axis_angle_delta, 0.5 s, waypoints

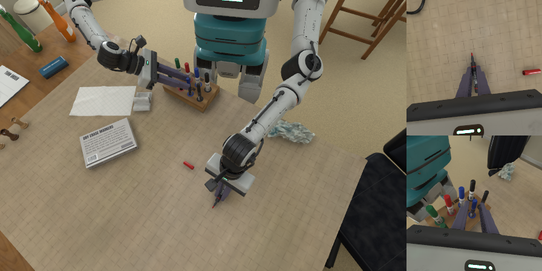R 344 -109 989, -26 75 -61, 95 32 0, 29. L 690 94 886, 25 -10 -96, -37 -93 0, 12. Camera 815 112 1598, -41 -16 -90, -23 97 -7

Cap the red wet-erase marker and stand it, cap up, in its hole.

right position: 1.5 -1.4 2.6; rotation: 0.12 -0.81 0.57 5.3
left position: -0.8 -0.6 3.4; rotation: -0.22 -0.43 -0.87 7.4; gripper: 0.0
